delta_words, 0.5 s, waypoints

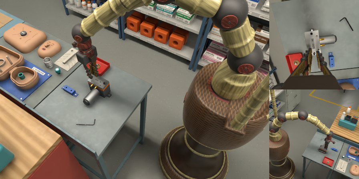R -233 891 744, 0 100 0, -62 0 -79, 16. Base. Camera 1017, 0 81 58, 100 1 0

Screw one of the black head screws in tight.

R left 1 down 9 near 1 cw 3 close 10 B500500500
